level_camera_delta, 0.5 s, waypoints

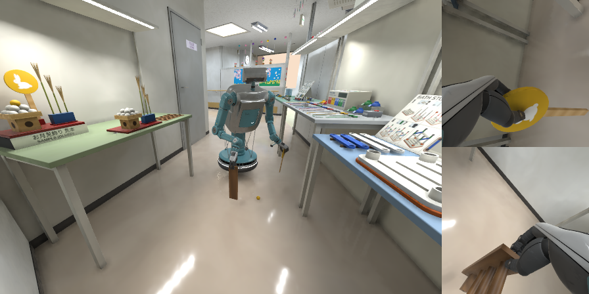R 96 651 1179, 0 100 5, -48 5 -88, 7, tips 15 32 125, 21 53 125, 4 55 125. L 683 699 1609, 28 88 39, -83 2 55, 4, tips 15 -35 124, 21 -53 126, 4 -54 125. Base. Camera 1036, -1 37 93, 100 1 0

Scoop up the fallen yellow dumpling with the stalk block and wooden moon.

R500499500500500500493t502519494i499489495m500495498 L500500500500500500496t501485495i499510496m500505498 B520547411
